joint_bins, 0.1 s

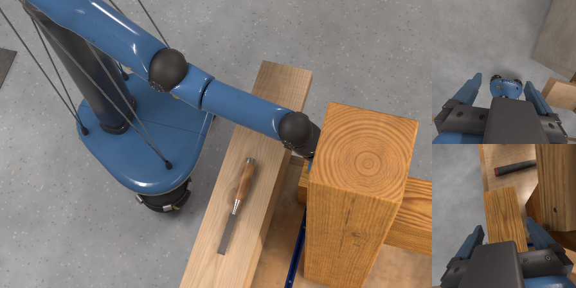R joints 11 51 42 7 -58 -13, 819 -336 173, 57 -1 -82, -1 -100 0, 94. L joints 0 47 71 1 -114 4, 681 216 252, 6 -1 -100, 7 -100 1, 94. Torso joints 819. Camera 845 -907 1637, -22 35 -91, 95 30 -11

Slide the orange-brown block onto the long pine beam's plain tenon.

128 129 123 128 132 127 254 128 128 128 128 128 128 255 128
